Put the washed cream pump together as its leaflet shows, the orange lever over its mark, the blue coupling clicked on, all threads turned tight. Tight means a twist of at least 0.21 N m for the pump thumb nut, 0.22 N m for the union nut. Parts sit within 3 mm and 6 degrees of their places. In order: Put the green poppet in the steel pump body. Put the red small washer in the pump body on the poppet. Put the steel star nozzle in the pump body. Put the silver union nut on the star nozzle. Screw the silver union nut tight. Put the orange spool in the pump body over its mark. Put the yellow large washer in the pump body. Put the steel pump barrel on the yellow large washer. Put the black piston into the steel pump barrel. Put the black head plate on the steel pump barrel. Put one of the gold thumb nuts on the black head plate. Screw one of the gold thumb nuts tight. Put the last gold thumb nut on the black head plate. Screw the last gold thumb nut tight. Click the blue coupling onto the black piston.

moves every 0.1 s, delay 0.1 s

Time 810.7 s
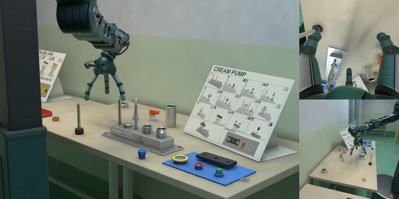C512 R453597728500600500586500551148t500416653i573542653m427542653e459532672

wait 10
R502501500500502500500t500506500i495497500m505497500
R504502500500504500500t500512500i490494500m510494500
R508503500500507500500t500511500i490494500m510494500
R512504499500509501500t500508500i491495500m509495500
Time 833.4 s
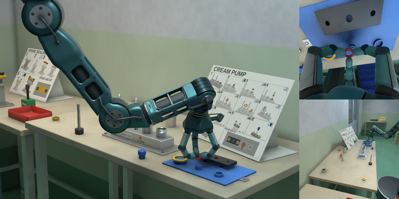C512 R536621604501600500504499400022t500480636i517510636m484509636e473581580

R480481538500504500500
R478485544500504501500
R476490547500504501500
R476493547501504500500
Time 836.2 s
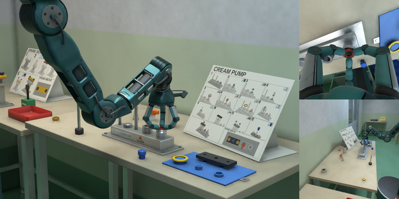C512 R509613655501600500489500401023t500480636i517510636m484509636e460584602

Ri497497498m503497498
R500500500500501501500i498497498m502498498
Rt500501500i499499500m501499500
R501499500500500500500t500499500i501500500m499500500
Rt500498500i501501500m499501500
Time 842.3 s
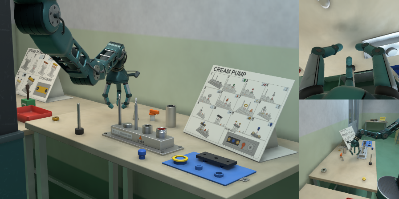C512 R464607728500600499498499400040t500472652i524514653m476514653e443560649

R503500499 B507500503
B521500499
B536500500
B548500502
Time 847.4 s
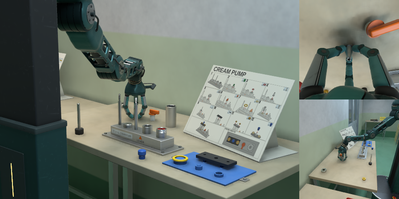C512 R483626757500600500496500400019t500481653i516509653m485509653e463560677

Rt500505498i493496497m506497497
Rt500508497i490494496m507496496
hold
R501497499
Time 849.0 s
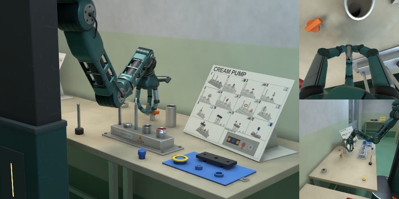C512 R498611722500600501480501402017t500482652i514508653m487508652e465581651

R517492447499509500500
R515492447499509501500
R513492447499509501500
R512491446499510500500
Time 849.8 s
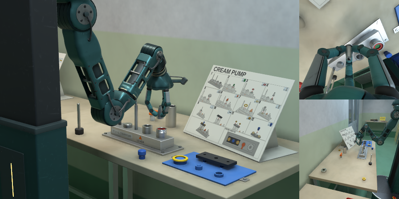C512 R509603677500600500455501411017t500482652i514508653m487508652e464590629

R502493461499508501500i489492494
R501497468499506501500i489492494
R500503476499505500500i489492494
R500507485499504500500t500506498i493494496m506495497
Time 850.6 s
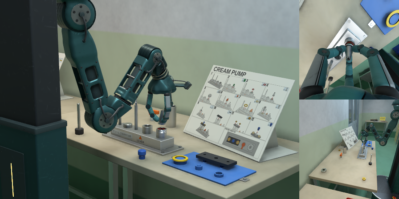C512 R509603656500600500441500419017t500482653i515508653m487508652e459593620

Ri493493496m506495497
Ri493493496m506495497
Ri493493496m506495497
Ri493493496m506495497
Ri493493496m506495497
Ri493493496m506495497
R500501499i493493496m506495497
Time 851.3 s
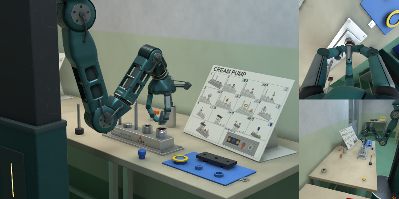C512 R509603656500600499441500419017t500482652i515508653m486508652e459593620

R499504498501500500500i493493496m506495497
R499507498i493493496m506495497
R499509498i493493496m506495497
R500509499i493493496m506495497
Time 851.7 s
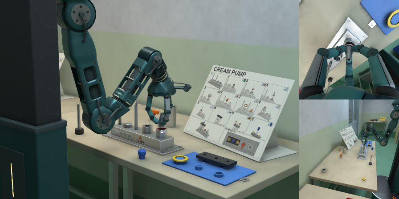C512 R509605655500600500441500419017t500482652i515508653m486508652e457593619

R500508500i493493496m506495497
R500505501i493493496m506495497
R500502500t500507497i493493496m506495496
Ri493493496m506495496
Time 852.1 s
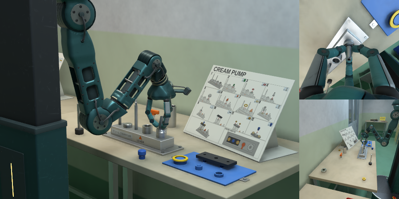C512 R509608655500600500441500419017t500482652i515508653m486508652e455594618

Ri493493496m506495497
Ri493493496m506495497
Rt500503499i496496498m503497499
R500499500t500499500i499500500m500500499
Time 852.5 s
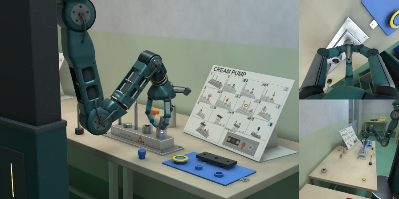C512 R509608655500600500441500419017t500482652i515508653m486508652e455594618

Ri501500500m499500500
Rt500499500i501501500m499501500
R500497500t500498500i502501500m498501500
R500493500t500497500i502501500m497501500
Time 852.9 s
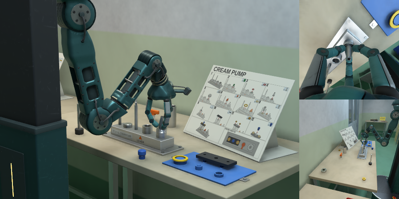C512 R509608655500600500441500419021t500480652i516509653m485509652e455594618

R500487500t500492500i508505500m492505500
R500482500t500487500i512507499m487507500
R501482502t500484500i515509499m484509500
R504484505500501500500t500484500i515509500m485509500
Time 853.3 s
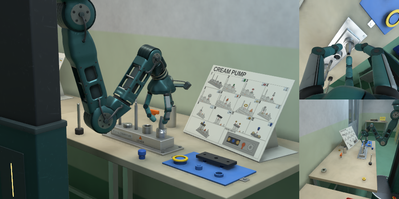C512 R509602655500600500441501419043t500469653i525514653m475514652e459593619

R511486509500502500500t500491500i510506500
R520486513500503500500
R531488513500504501500
R542492509500505501500
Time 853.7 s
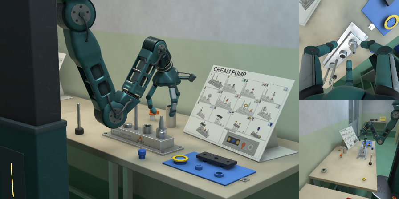C512 R515596659500600501438501421069t500457653i537521652m463521652e467590624

R550498504500507500500
R552503499500508499500
R548506496500507499500
R541507496500507499500
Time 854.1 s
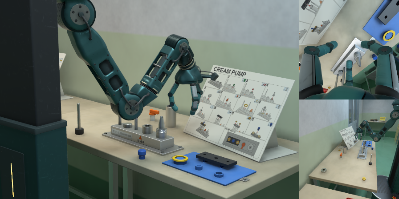C512 R536595661499600500431499428070t500457653i537522652m463522652e480584628

R534507498500506499500
R527508499501505499500
R518509499501504499500
R509508500
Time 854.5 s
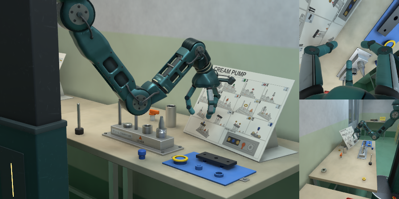C512 R549599660499600501425500434070t500457653i537522652m463522652e487580628

R503506500500501499500
hold
hold
hold
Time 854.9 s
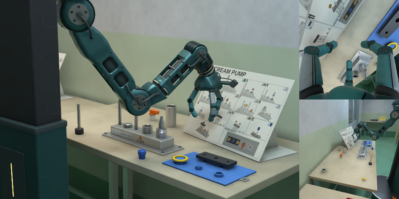C512 R551601660500600501424500435070t500457653i537522652m463522652e487580628

B500500501
B500500504
B500500511
B500500521
B500500530
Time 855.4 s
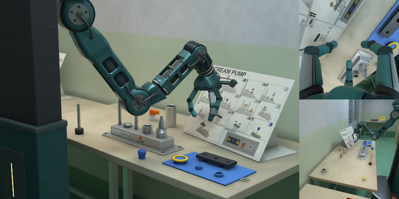C512 R550601661500600501425500434070t500457653i537522652m463522652e486580629

B500500537
R499500501 B500500544
B500500552
B500500559
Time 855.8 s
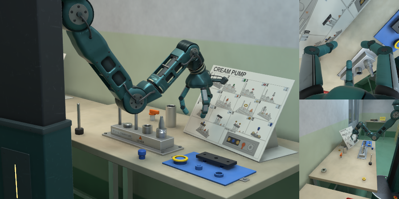C512 R542601673500600501432500426070t500457653i537522652m463522652e483580635

R500499501 B500500564
B500500569
B500500574
R499500500 B500500578
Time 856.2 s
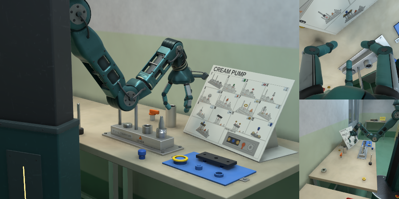C512 R526600693500600501447500415070t500457653i537522652m463522652e474580644

B500500581
B500500584
B500500585
B500500586
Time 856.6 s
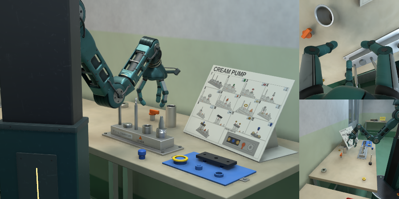C512 R500600713499600500468500405070t500457653i537522652m463522652e462580653

B500500585
R500500500 B500500584
B500500582
B500500580
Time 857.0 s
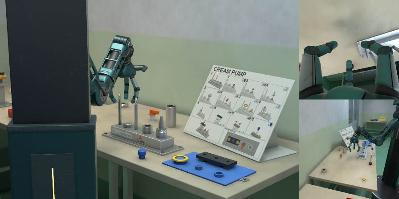C512 R469600727499600500493500400070t500457653i537522652m463522652e446580659

B500500576
B500500571
B500500566
B500500560
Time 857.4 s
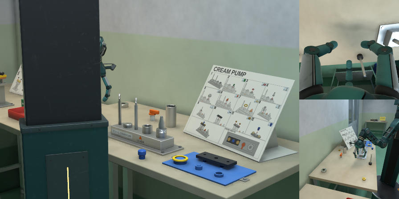C512 R438600732499600500515500401070t500457653i537522652m463522652e432580661

B500500553
R501500500 B500500546
B500500539
B500500531
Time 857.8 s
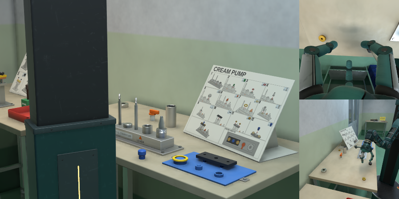C512 R416600732499600500531500405070t500457653i537522652m463522652e421580661

B500500522
R501500500 B500500514
B501500506
R501500500 B507500496
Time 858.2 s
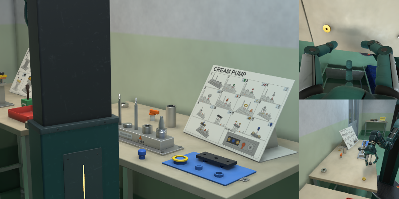C512 R407600731499600500538500407070t500457653i537522652m463522652e417580660

B517500486
B530499477
R499502504 B541499469
B551498463
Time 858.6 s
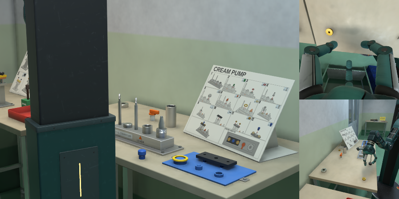C512 R408600736499600501535501406070t500457653i537522652m463522652e415580666

B559498457
B564497454
R501500500 B566497452
B566497452
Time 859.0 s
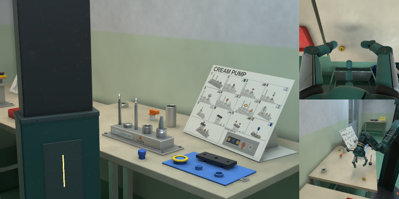C512 R414600759499600500523500403070t500457653i537522652m463522652e413580688

B563497455
B557498458
B550498464
B540499471
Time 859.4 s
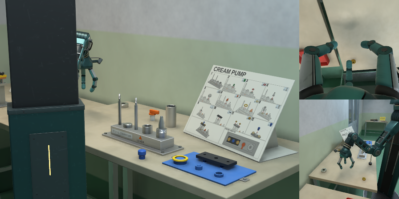C512 R424601784499600500510500400070t500457653i537522652m463522652e413580713

B529499479
R500499498 B516499489
hold
R499498497
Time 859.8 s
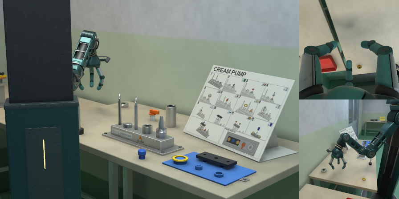C512 R430601795499600500503500400070t500457653i537522652m463522652e414580725

hold
hold
hold
hold
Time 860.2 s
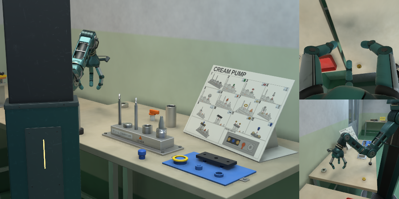C512 R429600794499600500503500400070t500457653i537522652m463522652e414580725

hold
hold
R503500501
R508501504500501499500
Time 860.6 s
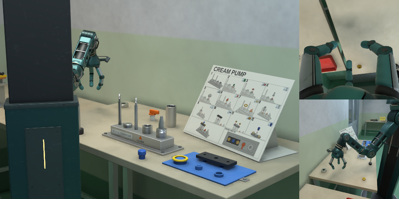C512 R429600794499600500503500400070t500457653i537522652m463522652e414580725

R516502508500502499500
R524504512500503500500
R532506517500505500500
R539507520500507500500
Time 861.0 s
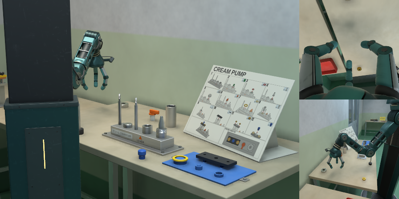C512 R436601798500600500501500400070t500457653i537522652m463522652e417578727

R542508523500509500500
R544509525501510499500
R542509524501510499500
R539509522501510499500
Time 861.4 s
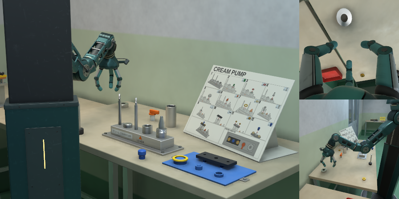C512 R453605807500600500488499401070t500457653i537522652m463522652e425570734

R534508519501509499500
R528509516501508499500
R521510512501507500500
R514511509501506500500
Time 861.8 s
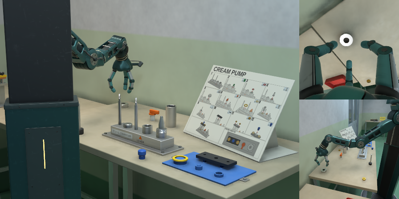C512 R467609815500600500476499403070t500457653i537522652m463522652e432559741

R508509505501504499500
R504507502
R501504501500501499500
R500501500500501500500
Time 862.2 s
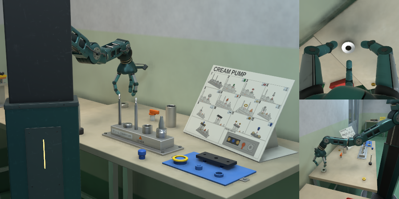C512 R472613818500600500470500405070t500457653i537522652m463522652e434555743

hold
hold
R500501500
R500505500e500505500
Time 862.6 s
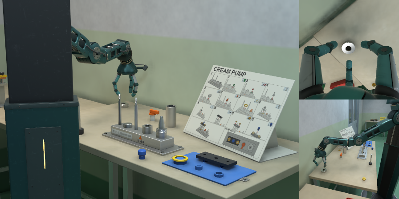C512 R472613818500600500469500405070t500457653i537522652m463522652e434555743

R500511500e500512500
R499515500e500516500
R500512500e500513500
hold
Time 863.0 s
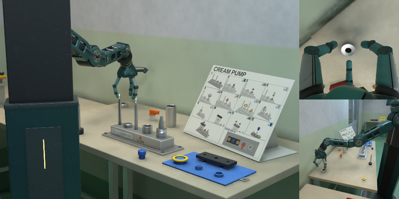C512 R471617818500600500469500405070t500457653i537522652m463522652e434559743

R500501500
hold
hold
hold
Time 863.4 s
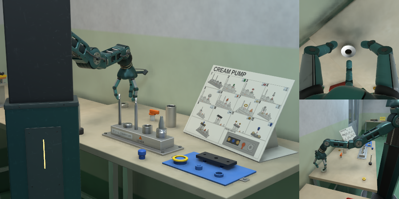C512 R471618818500600500469500405070t500457653i537522652m463522652e434560743

hold
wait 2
R495501499
R490503499
R487505499
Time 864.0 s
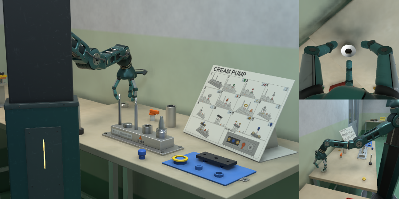C512 R470619817500600500469500405070t500457653i537522652m463522652e434561743

R488505499
R492507499
R498509500
R500513500
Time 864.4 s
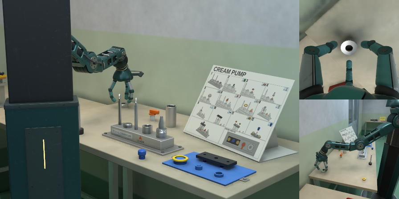C512 R466622817500600500469500405070t500457653i537522652m463522652e431565741

R500515500
R500512500
R500507500
R500503500
